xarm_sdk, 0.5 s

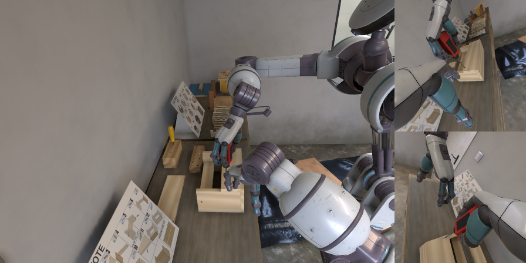R 564 146 1122, 7 1 -100, 66 75 5, 34, tips 5 29 151, 30 78 154, 7 88 156. L 509 307 1083, 0 0 -100, -53 85 0, 115, tips 21 10 153, 30 -125 155, 6 -126 155. Base. Camera 536 945 1704, 14 -86 -49, -99 -11 -9
right.set_servo_cartesian([564.2, 145.7, 1121.9, 177.0, 2.9, 138.6])
right.set_gripper_position(243)
right.move_thumb(4.8, 28.8, 150.8)
right.move_index(30.1, 78.4, 153.6)
right.move_middle(7.4, 88.0, 155.5)
left.set_servo_cartesian([508.6, 307.0, 1083.4, 179.7, 0.0, -147.7])
left.set_gripper_position(819)
left.move_thumb(21.0, 9.8, 153.0)
left.move_index(29.8, -125.1, 154.8)
left.move_middle(5.6, -125.6, 154.8)
base.move(0.0, 0.0, 0.0)

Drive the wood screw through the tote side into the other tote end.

right.set_servo_cartesian([564.5, 145.1, 1112.4, 177.1, 2.9, 138.6])
right.set_gripper_position(137)
right.move_thumb(17.5, 68.7, 138.9)
right.move_index(29.5, 56.8, 145.5)
right.move_middle(7.1, 71.1, 150.3)
left.set_servo_cartesian([509.1, 307.1, 1083.5, 179.7, 0.0, -147.7])
left.set_gripper_position(820)
left.move_thumb(21.1, 10.6, 153.2)
left.move_middle(5.6, -125.8, 154.7)
